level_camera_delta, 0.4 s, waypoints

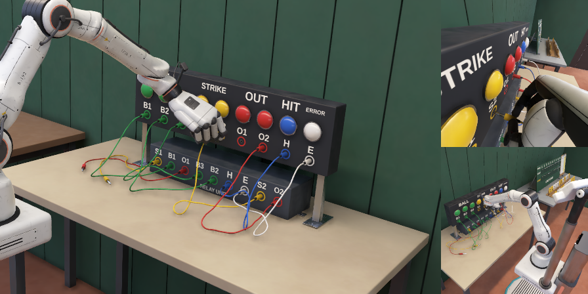R 12 564 1822, 28 88 38, 80 0 -60, 0, tips 26 50 155, 26 78 157, 9 64 89, -14 61 79, -31 59 72. Base. Camera 755, 2 30 95, 100 -7 0

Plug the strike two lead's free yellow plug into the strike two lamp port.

R506497508500500500500t501507497i501493496m500500500r499500500l500500500 B500500500
